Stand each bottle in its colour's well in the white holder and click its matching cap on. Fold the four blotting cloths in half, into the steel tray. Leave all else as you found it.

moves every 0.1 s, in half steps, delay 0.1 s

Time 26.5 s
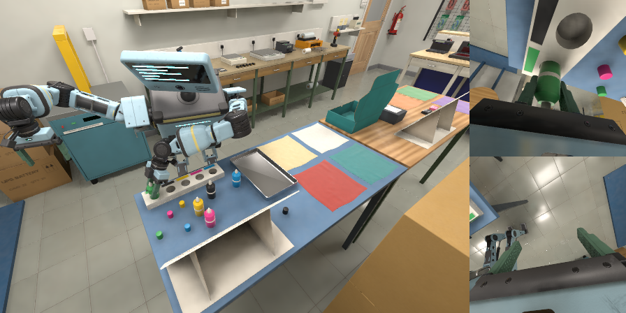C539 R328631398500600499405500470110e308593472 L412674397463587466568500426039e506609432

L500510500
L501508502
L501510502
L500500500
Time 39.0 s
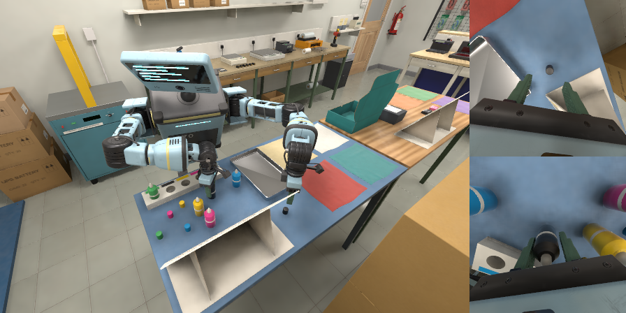C539 R478679405500600500478500402040e400615395 L556664385500600500479500402060e568615461

R500500500500500500494
hold
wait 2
R498480501
R496458500
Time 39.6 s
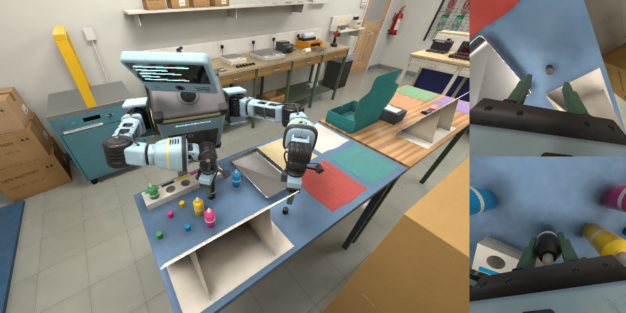C539 R478679405500600500478500402039e401615395 L556664385500600500479500402060e568615461

R491446500e489466504
R481446503
R461452503
R439464502
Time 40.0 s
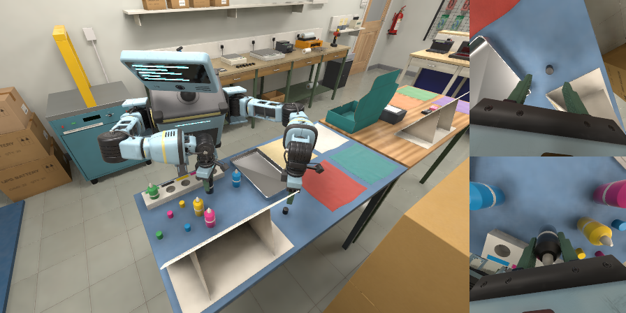C539 R475669405500600500478500402039e398609396 L556663385500600500479500402060e568614461

R427474499
R418484500
R420492503e422492504
R425498505
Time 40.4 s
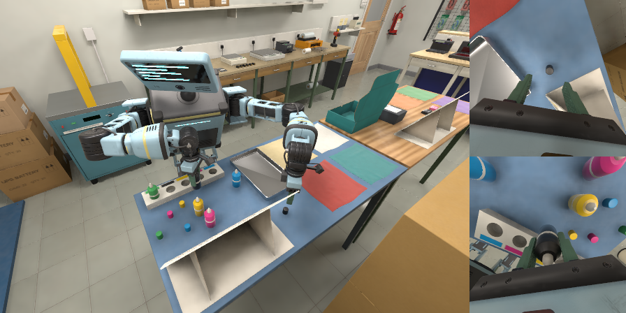C539 R460663405500600500478500402039e383607395 L556664385500600500479500402060e568615461

R427504508
R429508507
R442508507
R460508506
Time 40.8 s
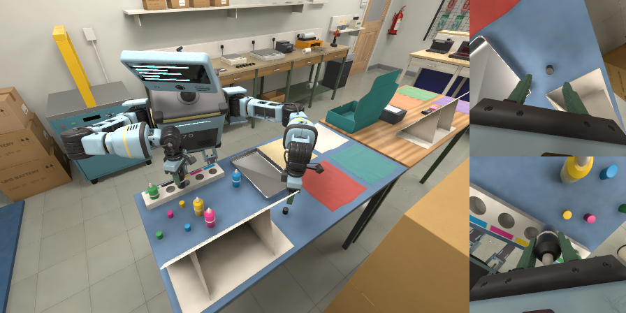C539 R444663407500600500478500402039e366608397 L556664385500600500479500402060e568615461

R481504503
hold
R500500500
hold
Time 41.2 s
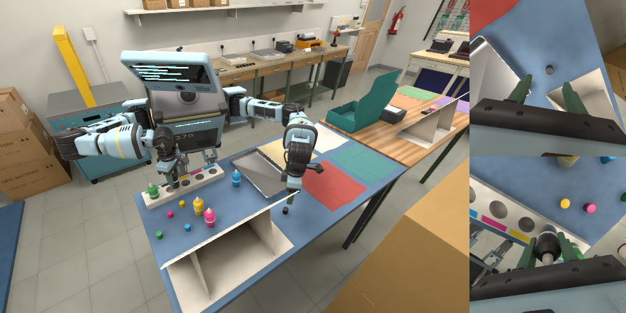C539 R439664407500600500478500402039e361609398 L556664385500600500479500402060e568615461

R498500501
R490502503
R478504505
R469512506
R469518506e469502510
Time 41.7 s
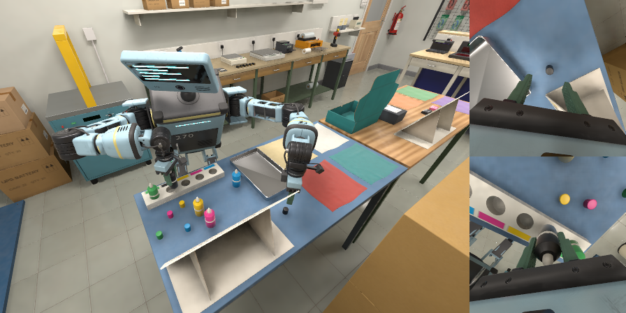C539 R435665408500600500478500402039e359609399 L556664385500600500479500402060e568615461

R478520505e479504507
R489516504
R495510503
hold
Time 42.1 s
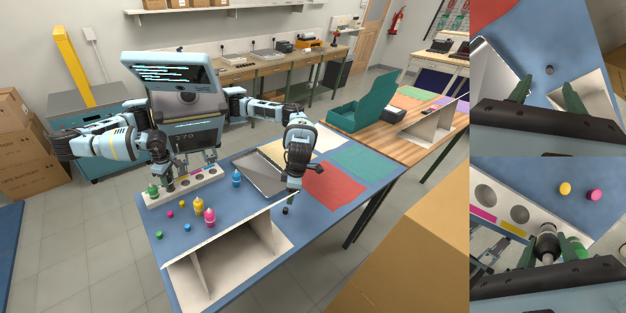C539 R431669409500600500478500402039e354611401 L556664385500600500479500402060e568615461

hold
R500500500
R501504497
R501510497
R500512500
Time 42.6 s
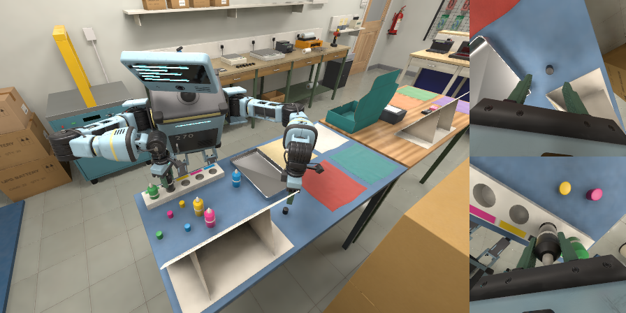C539 R431670409500600500478500402039e354612401 L556664385500600500479500402060e568615461

R500510500
R500510500
R500510500
R500510500
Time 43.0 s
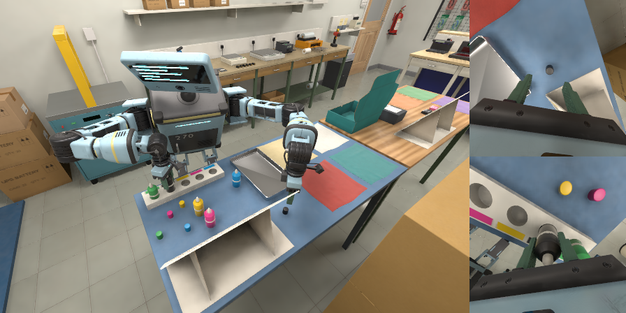C539 R431673409500600500478500402039e354613400 L556664385500600500479500402060e568615461

R500510500
R500510500
R500510500
R500510500
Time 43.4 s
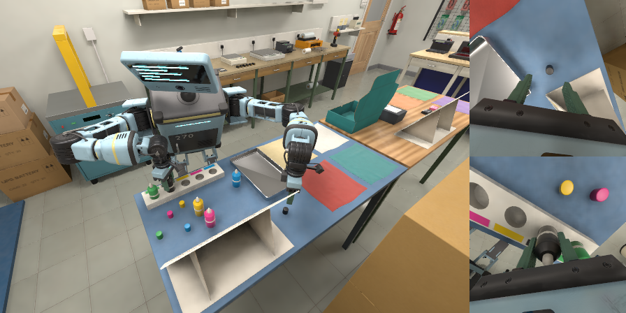C539 R431675409500600500478500402039e354614400 L556664385500600500479500402060e568615461

R500510500
R500510500
R500510500
R500512500
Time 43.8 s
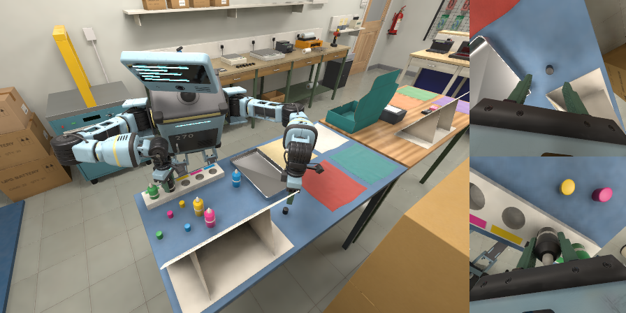C539 R431677409500600500478500402039e354615400 L556664385500600500479500402060e568615461

R500500500
hold
hold
hold
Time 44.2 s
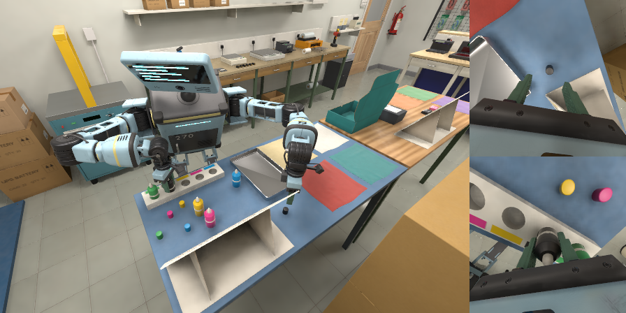C539 R431677409500600500478500402039e354616400 L556664385500600500479500402060e568615461

hold
hold
R500500500500500500527
hold
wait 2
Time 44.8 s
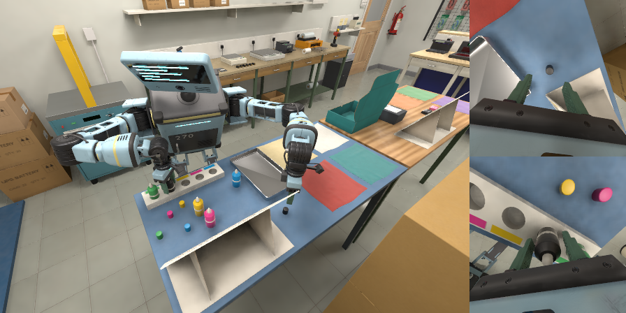C539 R431677409500600500478500402063e354616400 L556664385500600500479500402060e568615461

hold
hold
R500478500
R500452500
R500434500
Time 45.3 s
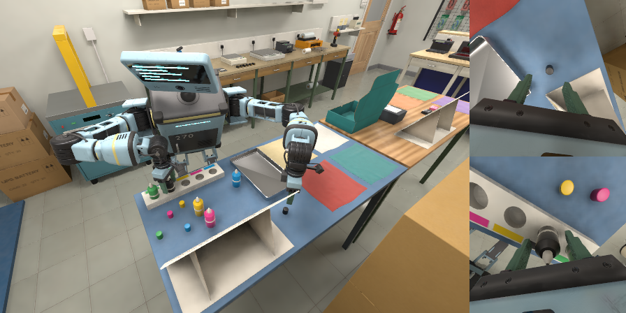C539 R431674409500600500478500402066e354615400 L556664385500600500479500402060e568615461

R504428498
R517432489e515462503
R533440477
R550462463
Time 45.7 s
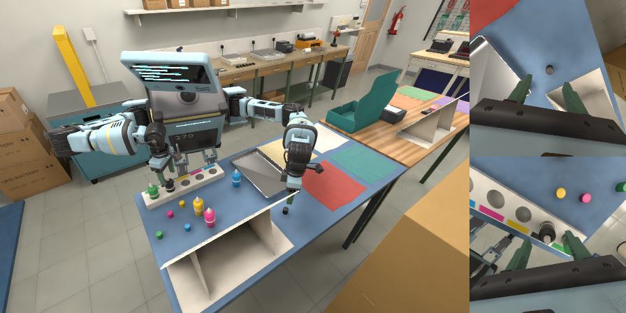C539 R433659407500600500478500402066e355608401 L556664385500600500479500402060e568615461

R562482454
R569496451
R569498448
R569500448e568498490
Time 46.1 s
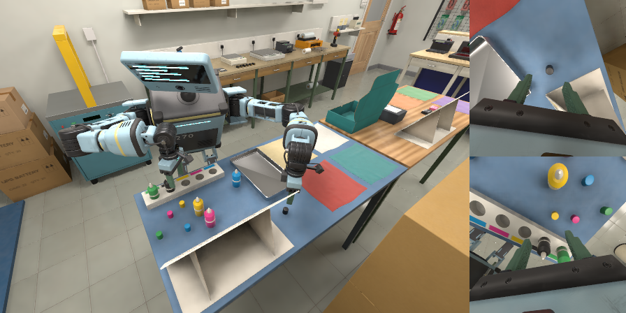C539 R447655397500600500478500402066e367605398 L556664385500600500479500402060e568615461

R569502451e568494494
R565512453
R560524455
R546546463
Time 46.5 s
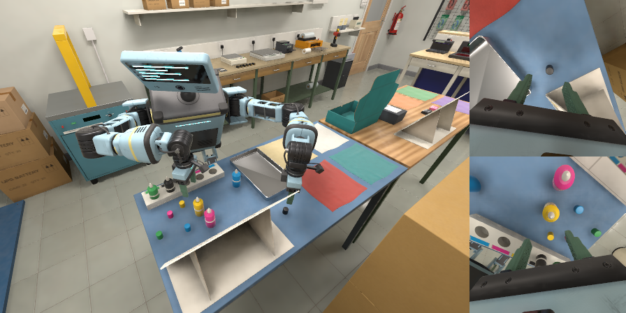C539 R462656387499600500478500402066e383605396 L556664385500600500479500402060e568615461

R532566475
R516578487
R504578495e503534494
R498564501
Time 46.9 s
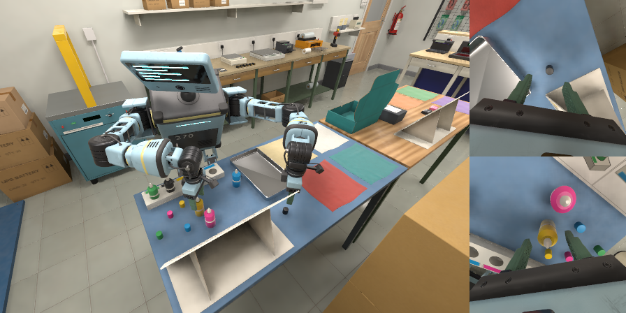C539 R468670382499600500478500402066e391613395 L556664385500600500479500402060e568615461

R498546501
R500526500
hold
hold
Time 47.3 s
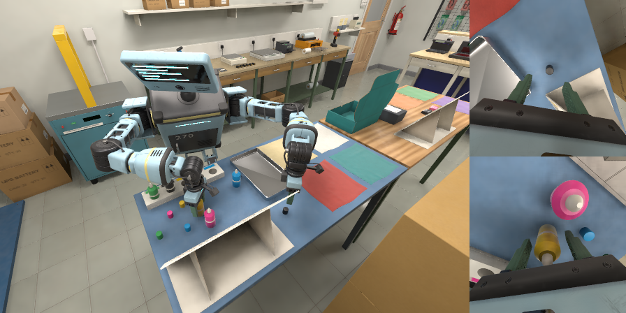C539 R467679382500600500478500402066e391618394 L556664385500600500479500402060e568615461

hold
R500498500500500500494
hold
R500500500500500500494
R500500500500500500494
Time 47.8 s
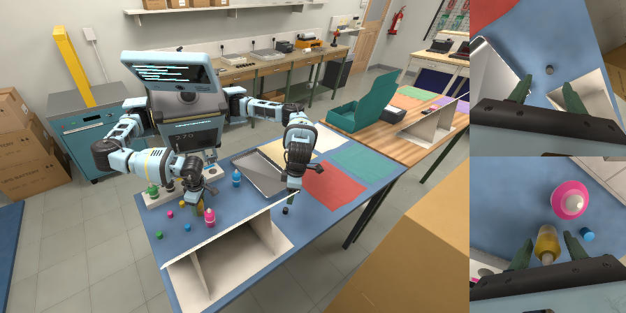C539 R468679382500600500478500402057e391618394 L556664385500600500479500402060e568615461

R500500500500500500494
R500500500500500500494
R500500500500500500494
R500500500500500500494
